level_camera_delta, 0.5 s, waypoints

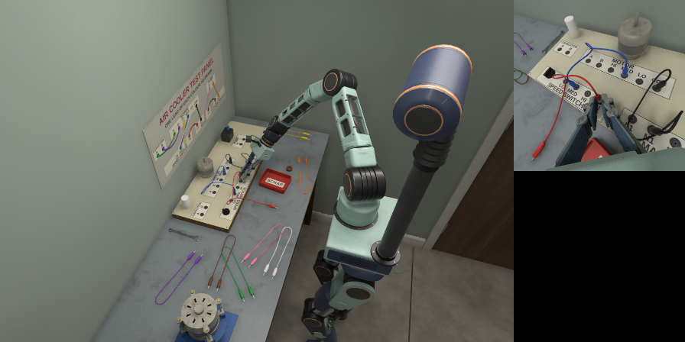R -83 1175 1114, -56 79 -26, -41 0 91, 11. Base. Camera 1245, -1 72 69, 100 2 0

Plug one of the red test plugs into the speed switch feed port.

R502513501500500500489 B500500500
